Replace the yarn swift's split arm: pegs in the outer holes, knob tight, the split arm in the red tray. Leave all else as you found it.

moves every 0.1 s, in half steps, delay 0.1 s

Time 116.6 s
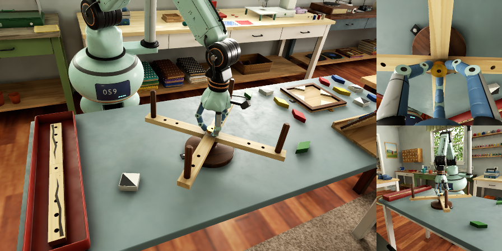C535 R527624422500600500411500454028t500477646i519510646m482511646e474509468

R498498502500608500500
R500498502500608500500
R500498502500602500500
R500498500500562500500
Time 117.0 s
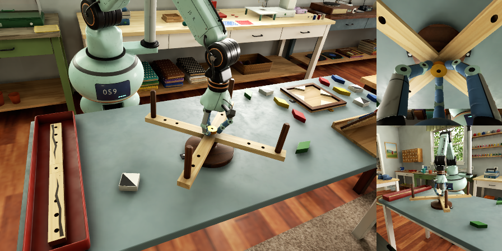C535 R527624422500600501403500522028t500477646i519510646m481511646e474509467

R500498500500522500500
hold
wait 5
Rt500506498i492496497m508495497
R500496500500496500500t500499500i499500500m501500500
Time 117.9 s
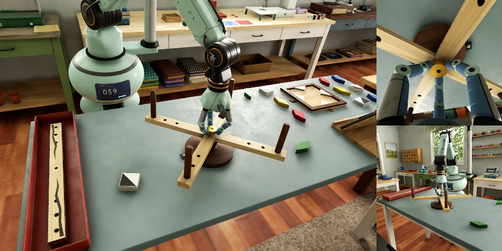C535 R527624422500600501408500540028t500477646i518510646m481511646e474509467

Rt500498500i502501500m498501500
R500498502500492500500t500496500i503502500m497502500
R500500502500456500500i503501499m497502499
R500500500500416500500t500498500
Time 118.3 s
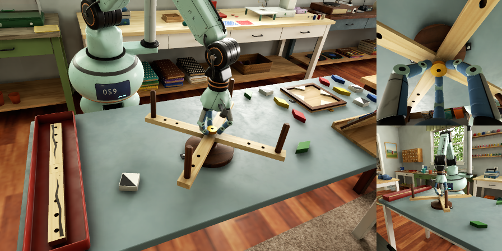C535 R527624423500600500403500525035t500473647i521512646m478512646e474508468

R500500500500396500500i503502500m498501500
R500500500500392500500
R500500500500392500500
R500500500500392500500t500499500m499501500
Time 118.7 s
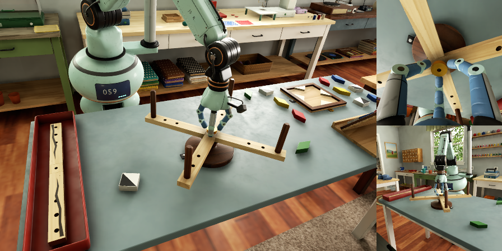C535 R527624423500600500414500449039t500472646i524514646m476513646e474508468

R500500500500392500500
R500500500500392500500
R500500500500392502500
R500500500500392502500
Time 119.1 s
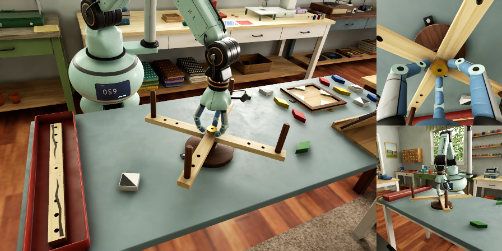C535 R527624422500600500468500405040t500471646i524514646m476514646e474508468

R500502500502394500500
R500500500502394500500
R500500500500392500500
R500500500500392500500
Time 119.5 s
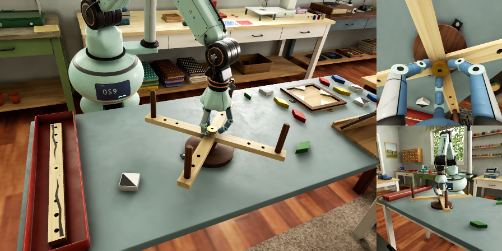C535 R527624422500600500546500411041t500471646i524514646m475514646e474508468

R500500500500392500500
R500500500500392500500
R500500500500392500500
R500500500500400502500t500506500i495497500m504497500
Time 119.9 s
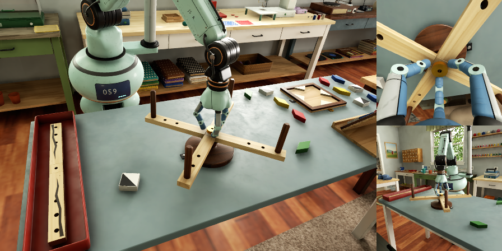C535 R527624423501600499598499482041t500471646i524514646m475514646e473508468

R500500500500434502500t500503500i498499500m502499500
R500500500502474500500t500508497i489494496m511494496
Rt500505500i496498500m504498500
R500500500500506500500t500503501i502501501m499501501
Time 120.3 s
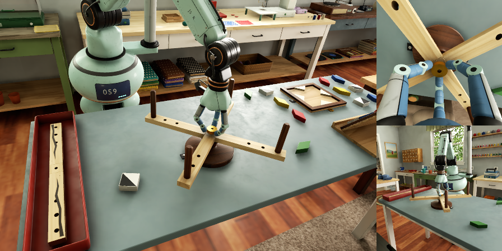C535 R527624422500600500599500512030t500478646i520512646m479512646e474508468

R500500500498536500500t500503499i494496498m506496498
R500502500500568500500t500511494i482490491m517490491
R500502500500584500500t500518490i473485484m526484484
R500500500500588500500i475486484
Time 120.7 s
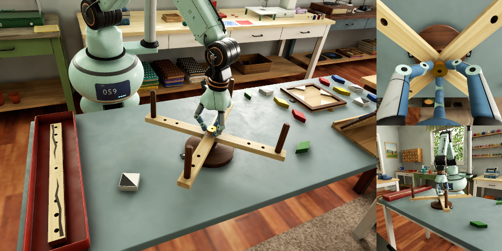C535 R527624423500600500595500470027t500479645i519511646m481512645e474508468

R500500500500588500500m524486485
R498500500500580500500i475487485
R498498500500550500500m523486486
hold
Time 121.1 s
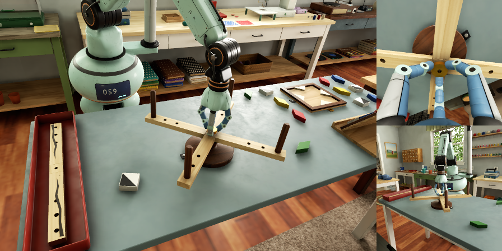C535 R527624423500600500566500425027t500479645i519510646m481511645e474508468

hold
R498498500500500500500
hold
R498500500500502500500
R498500500500520500500
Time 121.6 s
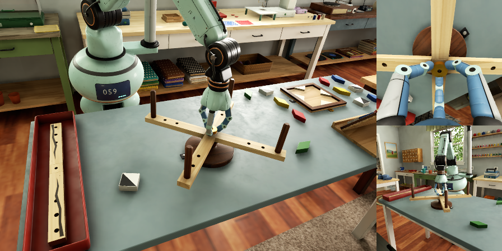C535 R527624423500600500564500423027t500479645i519510646m481511645e474508468

R498498500500540500500
R498498500500550500500
R498498500500550500500
R498498500500550502500
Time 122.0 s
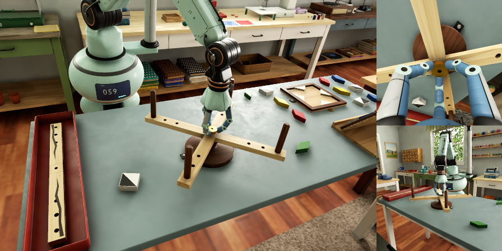C535 R527624423500600500539500408027t500479645i519511646m481511645e474508468

R498498500500552502500
R498498500498552500500
R498498500498550500500
R498498500500550500500i475488485
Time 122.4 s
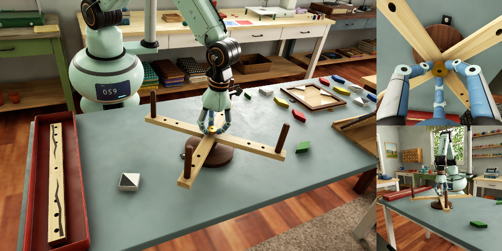C535 R527624423500600500497500400027t500479645i519510646m481511645e474509468

R498498500500552500500
R498498500500552500500
R498498500500550500500i473490484
R498498500500552500500
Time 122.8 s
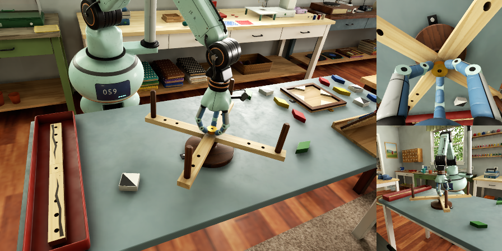C535 R527624423500600500464500407027t500479645i520509646m483513645e474509468

R498498500500550500500i472492484m520482486
R498498500500536500500i471494484
R498498500498524500500i470497485m519479486
R498498500498520500500
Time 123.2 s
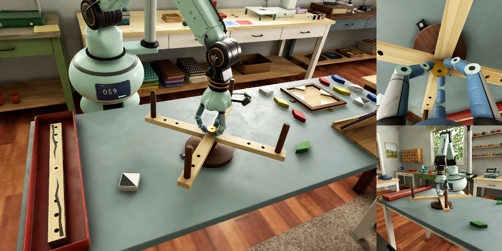C535 R527624423500600500436500423027t500479645i521505645m483515645e474509468

R496498500500518500500i469499485m518479486
R496498500500518500500
R498498500500518500500i468500484m518478486
R498500500500500500500
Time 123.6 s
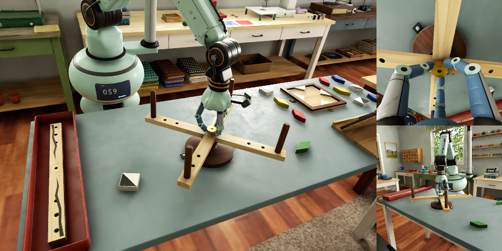C535 R527624423500600500428500431027t500479645i521506645m483514645e474509468

R498500500i467501484m518478486
hold
Rt501517492i471495485
Rt501517492i475490485
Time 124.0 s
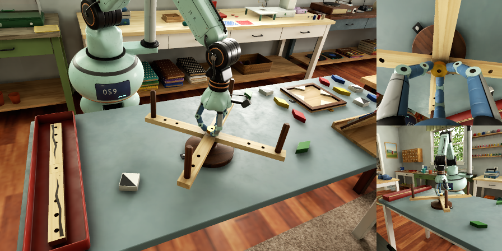C535 R527624422500600500429500430027t500479645i516514645m482512645e474509468

hold
R498500502500510500500
R500500502500522500500t501518491i475489485
R500500502500522500500
R500500502500512500500
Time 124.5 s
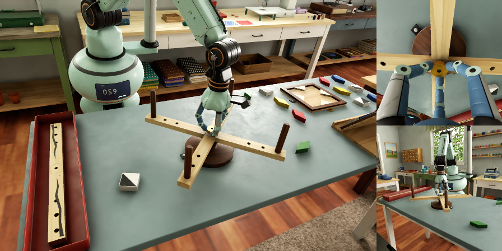C535 R527624422500600500422500437027t500479645i517513645m482512645e474509468

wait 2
R500498502t500513494i481492490m514486491
Rt500504499i494498498m504495498
Rt500499500i501501500m499500500
R500498500t500497500i502502500m497501500
Rt500496500i502502500m496501500
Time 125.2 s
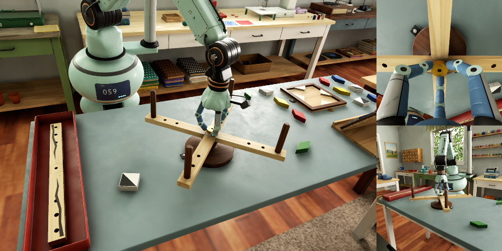C535 R527624423500600500421500439032t500476646i521513646m481513646e474509468

hold
Rm498501500
Rt500498500i503501500m497501500
Rt500497501m496501501
R500502500i503500501
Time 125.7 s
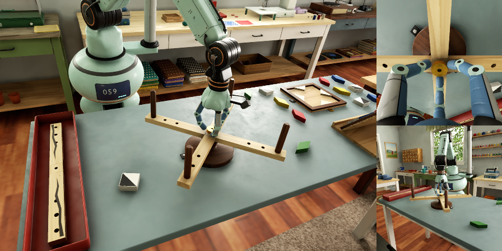C535 R527624423500600500421500439038t500473646i523515646m477514646e474509468

Ri502500501
Rt500499500
Ri501500500m499500500
hold
R500492500t500492500i508504500m492504500
R500480500
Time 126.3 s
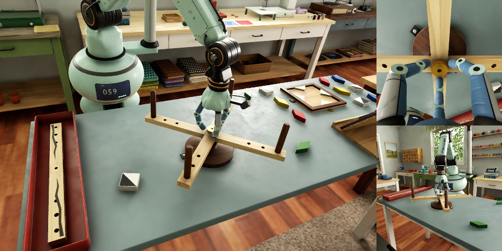C535 R527624423500600500421500439044t500470646i526515647m474515646e474508468

R498464502504500498500i506503500
R492446508510498493500
R485444509515494485500t500499500
R483456509521492479500
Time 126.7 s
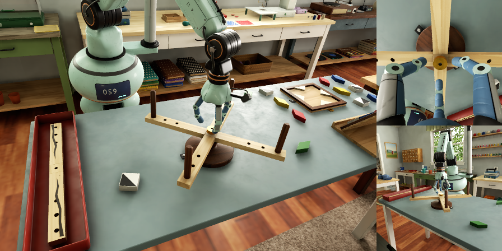C535 R526615424504600505422506438059t500463647i533519647m467519647e468502469

R483470511524492475500
R483472511520494469500
R483470513516496467500
R481470513512496467500
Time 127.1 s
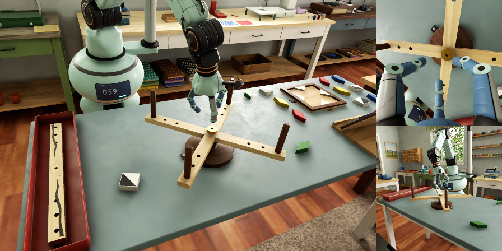C535 R523607426523595520429531437060t500462647i533519647m467519647e460497468

R481470513508498464500
R481470515502502464500
R481470517498506464500
R481470519494508466500
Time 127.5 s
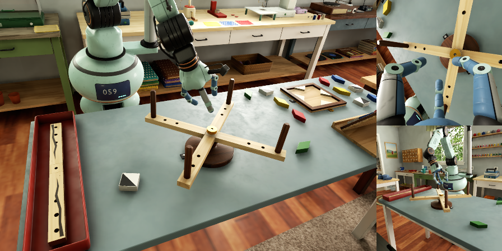C535 R520600429547585523440550438060t500462647i533519647m467519647e450490471

R481470519488510467500
R481468519484512469500
R483470519482514473500
R483472519481516479500
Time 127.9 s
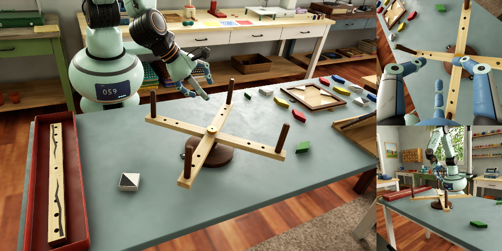C535 R516593433568573510448558437060t500462647i533519647m467519647e442482478

R483472519481516485500
R483474517483516489500
R485482515486512493500
R487490511
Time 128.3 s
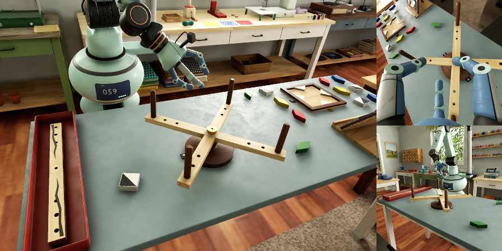C535 R512587436576565492446555436060t500462647i533519647m467519647e437476488

R494496508498502500500
R498500504
hold
R500500500
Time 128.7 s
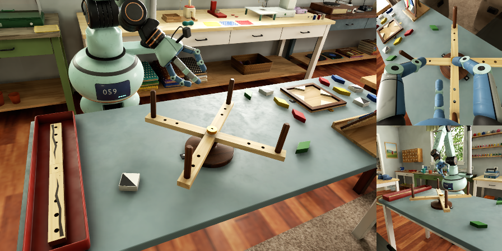C535 R510586438576565489445554436060t500462647i533519647m467519647e436476489

hold
hold
hold
hold
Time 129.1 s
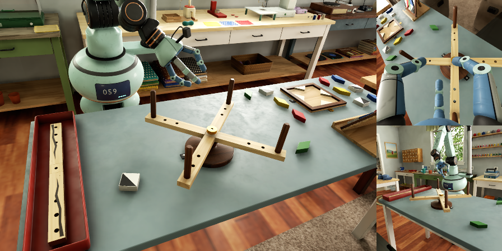C535 R510586438576565489445554436060t500462647i533519647m467519647e436476489

hold
hold
hold
hold
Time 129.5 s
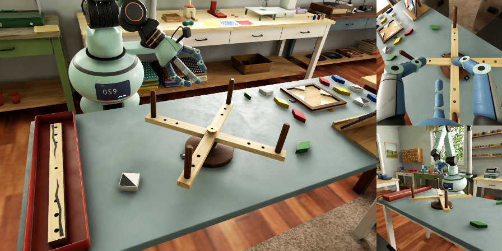C535 R510586438576565490445554436060t500462647i533519647m467519647e436476489

done
